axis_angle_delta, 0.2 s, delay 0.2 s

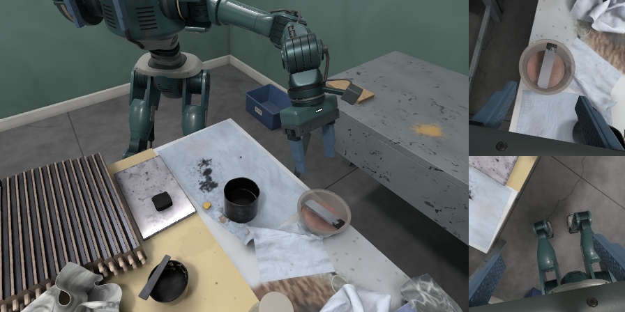R 348 59 332, 0 0 -100, 0 -100 0, 110. L 542 599 157, 32 30 -90, 71 -71 1, 75. Camera 936 504 532, -70 -14 -70, -19 98 0

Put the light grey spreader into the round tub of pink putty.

done
